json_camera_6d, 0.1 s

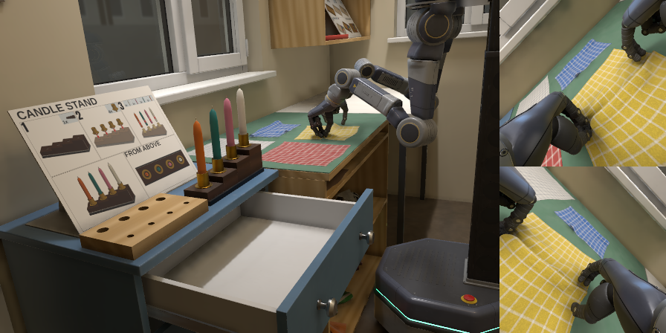R 355 -183 1692, 9 95 29, -94 -2 35, 40, tips 15 19 124, 24 74 125, 6 74 125, -10 41 65, -21 40 59. L 266 -119 1532, 7 95 29, 79 13 -60, 0, tips 16 -32 122, 21 -41 122, 5 -40 122, -10 -43 56, -22 -42 51. Base. Camera 1121, -8 -95 -29
{"right": {"position": [0.355, -0.183, 1.692], "rotation": [-0.338, 0.301, -0.892, -0.937, -0.021, 0.348], "gripper": 0.040, "thumb": [0.015, 0.019, 0.124], "index": [0.024, 0.074, 0.125], "middle": [0.006, 0.074, 0.125], "ring": [-0.010, 0.041, 0.065], "little": [-0.021, 0.040, 0.059]}, "left": {"position": [0.266, -0.119, 1.532], "rotation": [0.607, -0.270, 0.747, 0.792, 0.126, -0.598], "gripper": 0.000, "thumb": [0.016, -0.032, 0.122], "index": [0.021, -0.041, 0.122], "middle": [0.005, -0.040, 0.122], "ring": [-0.010, -0.043, 0.056], "little": [-0.022, -0.042, 0.051]}, "base": [0.000, 0.000, 0.000]}

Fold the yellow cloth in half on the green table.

{"right": {"position": [0.355, -0.181, 1.692], "rotation": [-0.337, 0.301, -0.892, -0.937, -0.021, 0.347], "gripper": 0.040, "thumb": [0.015, 0.019, 0.125], "index": [0.024, 0.074, 0.125], "middle": [0.006, 0.074, 0.125], "ring": [-0.010, 0.040, 0.066], "little": [-0.021, 0.040, 0.059]}, "left": {"position": [0.266, -0.115, 1.533], "rotation": [0.607, -0.270, 0.747, 0.791, 0.123, -0.599], "gripper": 0.000, "thumb": [0.018, -0.055, 0.114], "index": [0.018, -0.032, 0.117], "middle": [0.005, -0.033, 0.118], "ring": [-0.011, -0.042, 0.056], "little": [-0.021, -0.041, 0.051]}, "base": [0.000, 0.000, 0.000]}
